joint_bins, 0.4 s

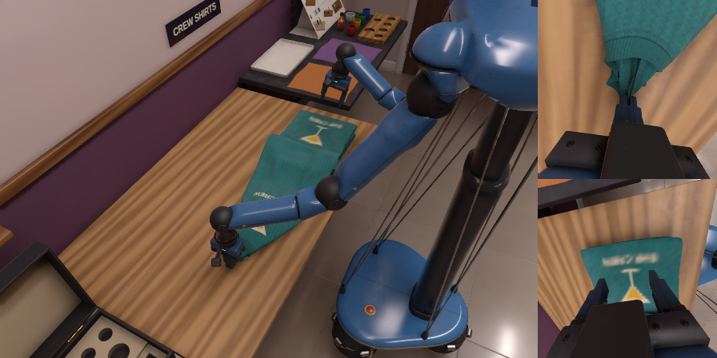R joints 13 7 114 2 -112 78, 483 -300 173, 17 0 -98, -98 0 -17, 70. L joints 32 29 56 0 -85 -122, 519 492 22, 0 0 -100, -100 -1 0, 3. Torso joints 748. Base. Camera 36 1091 1144, 34 -62 -70, -89 -45 -3

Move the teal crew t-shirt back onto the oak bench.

128 128 128 128 128 128 190 136 140 107 128 137 120 5 128 128 128 128
